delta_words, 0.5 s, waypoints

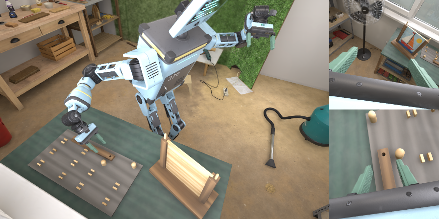R -327 842 538, 58 77 -28, -44 -1 -90, 52. L 503 404 872, -11 48 -87, -99 -5 10, 110. Base. Camera 930, 2 71 70, 100 -3 0

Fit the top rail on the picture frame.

R left 7 down 14 away 4 tipaway 0 L right 0 tipaway 0 B500500500
